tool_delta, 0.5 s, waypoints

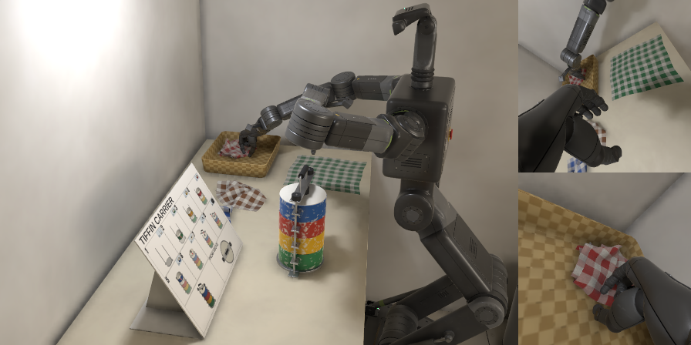R -50 935 2083, -7 100 6, -70 -9 71, 9, tips 16 30 123, 16 65 124, 7 44 69, -10 40 62, -21 40 56. L 165 703 1626, 0 100 0, 10 0 -100, 59, tips 15 -10 124, 21 -84 125, 4 -84 125, -12 -85 121, -27 -87 109. Base. Camera 954, 0 44 90, 100 0 0

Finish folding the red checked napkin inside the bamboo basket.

R500500501500500500506t499499502i499499502m500500506r500500504l500499504 L500500500t500500500i500500500m500500500r500500500l500499500
